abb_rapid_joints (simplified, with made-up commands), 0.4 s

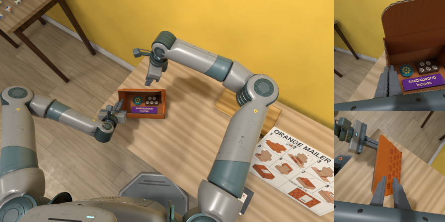R joints 94 27 -86 95 101 -77 -21, 624 -15 285, 0 34 -94, 100 -2 -1, 19. L joints 83 34 -122 133 8 -92 116, 588 151 117, 82 0 -57, -1 -100 -1, 2. Torso joints 750. Base. Camera 182 -162 1042, 37 6 -93, 7 -100 -4
T_ROB_R: MoveAbsJ [94.2,26.8,-86.1,95.0,101.5,-76.7,-20.5], v10, fine, tool0;
T_ROB_R: g_MoveTo 19.1;
T_ROB_L: MoveAbsJ [82.6,33.5,-121.7,133.4,7.9,-91.9,115.6], v10, fine, tool0;
T_ROB_L: g_MoveTo 2.2;
Set_torso [750.2];
Set_base [0.0,0.0,0.0];

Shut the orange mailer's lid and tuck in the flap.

T_ROB_R: MoveAbsJ [93.7,25.0,-86.6,94.6,100.7,-75.9,-20.8], v50, fine, tool0;
T_ROB_L: MoveAbsJ [83.0,33.5,-122.2,133.2,8.0,-91.3,116.2], v10, fine, tool0;
T_ROB_L: g_MoveTo 0.0;
Set_base [0.0,0.2,0.0];
